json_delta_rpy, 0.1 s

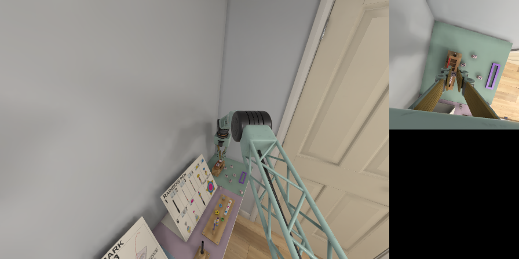R 948 559 126, 10 0 -100, 13 -99 2, 17. Base. Camera 57 260 863, 75 49 -45, 54 -84 0

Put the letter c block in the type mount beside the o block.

{"arm": {"position": {"x": -2.7, "y": 2.3, "z": -2.2}, "rotation": {"roll": 0.4, "pitch": 0.1, "yaw": -1.9}, "grip": 0.00}}
